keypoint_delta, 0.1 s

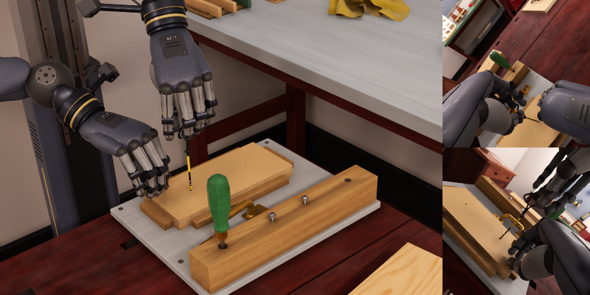R -136 580 880, 33 92 -21, 77 -39 -50, 2, tips 15 39 124, 21 56 125, 4 56 125, -12 57 121, -28 58 110. L -97 482 874, 0 100 0, -29 0 96, 5, tips 14 -39 122, 26 -55 124, 3 -63 125, -12 -61 121, -28 -61 109. Base. Camera 617, -3 51 86, 100 6 0

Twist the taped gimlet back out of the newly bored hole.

R499507500484508509510495492t499483503 L500478503503500520495500480t501506502i496493501m500498500r500499500l501496500 B500500500
